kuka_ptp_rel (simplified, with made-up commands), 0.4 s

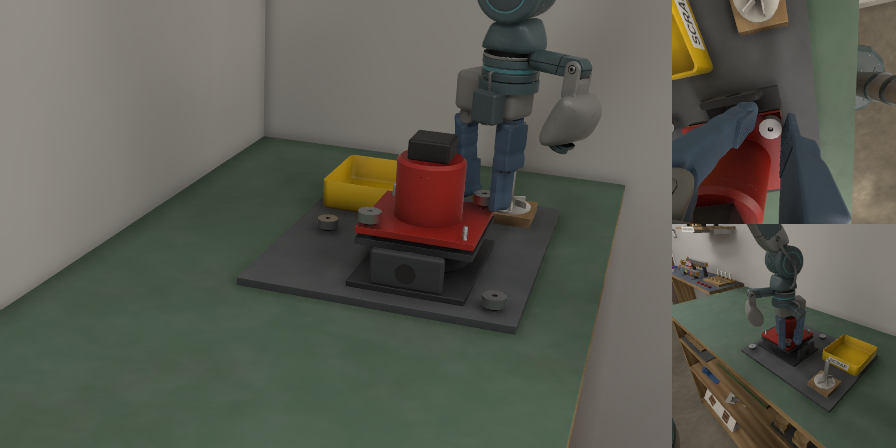R joints -4 35 113 0 32 -76, 530 33 88, 0 0 -100, -98 19 0, 34. Torso joints 256. Camera 40 1086 488, 53 -77 -36, -82 -58 4

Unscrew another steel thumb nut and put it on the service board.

PTP_REL {A1 -1.37, A2 0.33, A3 -0.72, A4 -0.32, A5 0.33, A6 45.82}
